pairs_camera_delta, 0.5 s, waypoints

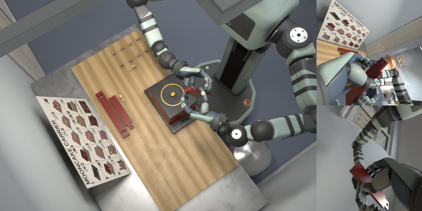R 163 -49 1093, 23 92 -32, 83 -36 -43, 31, tips 13 14 104, 18 58 106, 4 58 105, -10 58 102. L 116 -40 1007, -26 -94 21, 84 -33 -44, 50, tips 12 -8 105, 18 -70 105, 3 -71 105, -10 -71 102. Base. Camera 1351, -3 -33 -94

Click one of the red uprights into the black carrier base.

R: position x=+0 y=+0 z=+0 grip=-15 thumb thumb_x=+0 thumb_y=+18 thumb_z=-4 index index_x=-1 index_y=-10 index_z=-2 middle middle_x=+0 middle_y=-7 middle_z=-3 ring ring_x=+0 ring_y=-1 ring_z=+0 | L: position x=+0 y=+0 z=+0 grip=-17 thumb thumb_x=+0 thumb_y=-8 thumb_z=+0 index index_x=+0 index_y=+9 index_z=+0 middle middle_x=+0 middle_y=+10 middle_z=+0 ring ring_x=+0 ring_y=+10 ring_z=+0 | base forward=+0 left=+0 turn_left=+0.0
